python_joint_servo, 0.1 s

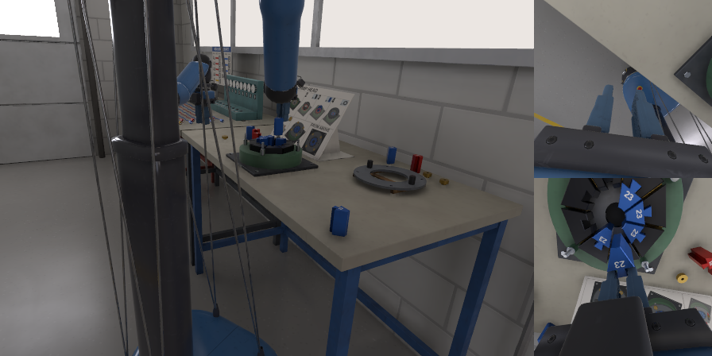R joints -28 28 82 0 -111 -145, 534 29 167, 0 0 -100, 11 99 0, 14. L joints 20 2 114 0 -115 158, 409 335 131, 0 0 -100, -4 -100 0, 28. Torso joints 830. Base. Camera -624 -652 402, 79 51 -34, 55 -83 4
right.servo_j([-0.494, 0.496, 1.439, 0.001, -1.933, -2.535])
right.gripper.move(0.014)
left.servo_j([0.349, 0.027, 1.985, 0.001, -2.011, 2.753])
left.gripper.move(0.028)
torso.move(0.830)
base.move(0.000, 0.000, 0.000)

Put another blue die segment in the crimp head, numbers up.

right.servo_j([-0.495, 0.493, 1.438, 0.002, -1.930, -2.525])
right.gripper.move(0.007)
left.servo_j([0.350, 0.026, 1.987, 0.001, -2.012, 2.752])
